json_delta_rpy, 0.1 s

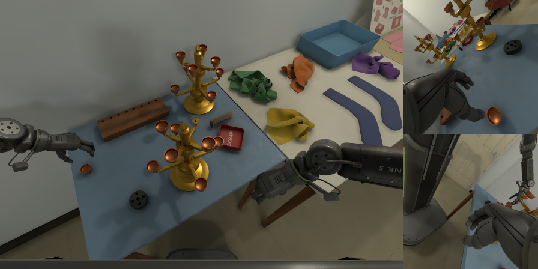R 293 -180 130, 0 0 -100, -26 97 0, 20, tips 13 23 105, 20 56 105, 5 56 106, -8 34 55, -18 33 50. L 436 410 110, 2 1 -100, -46 89 0, 54, tips 13 -6 105, 20 -72 105, 5 -72 105, -8 -34 56, -18 -33 50. Base. Head 0 54. Camera 125 1 675, 58 0 -81, 0 -100 0

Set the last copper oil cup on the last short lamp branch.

{"right": {"grip": 0.26}, "left": {"position": {"x": -0.4, "y": 4.2, "z": -10.6}, "rotation": {"roll": 0.1, "pitch": 0.3, "yaw": 0.5}}}
